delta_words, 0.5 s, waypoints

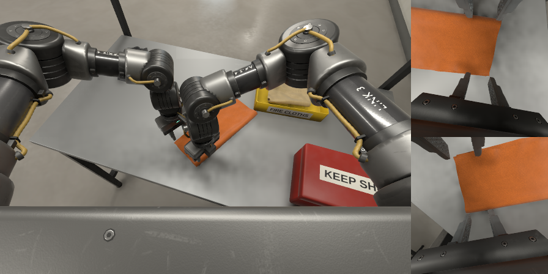R -10 609 268, -1 100 4, 70 -2 72, 39. L -99 607 353, 5 100 0, -79 4 -61, 41. Base. Head 0 61. Camera 669, 0 87 48, 100 0 0

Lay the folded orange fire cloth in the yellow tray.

R left 22 down 20 near 10 tipaway 1 cw 4 tipright 1 open 1 L left 4 down 21 near 14 ccw 4 B500500500
